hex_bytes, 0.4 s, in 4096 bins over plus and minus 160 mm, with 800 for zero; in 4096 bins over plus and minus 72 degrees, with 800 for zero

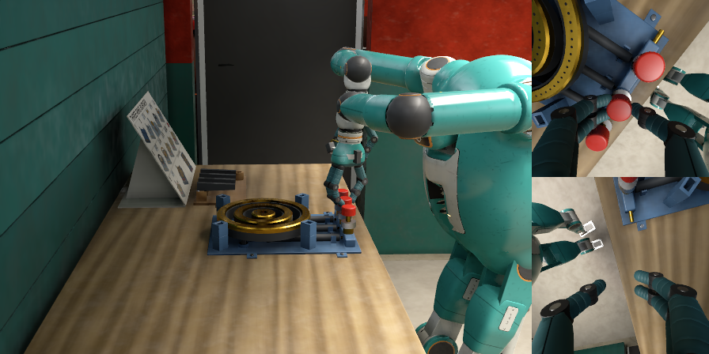R 245 475 1865, -1 100 -1, -99 -1 16, 39, tips 0 -29 145, 12 27 147, -12 27 147. L 198 535 1641, -4 100 -1, 86 4 51, 23, tips 0 21 144, 12 -19 146, -12 -20 145. Base. Camera 628, 0 28 96, 100 0 0

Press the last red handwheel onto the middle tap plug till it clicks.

800800800800800800B1C8008008008008008008008008007FF7F978E800800800EE6800800800800800800800800800800800800
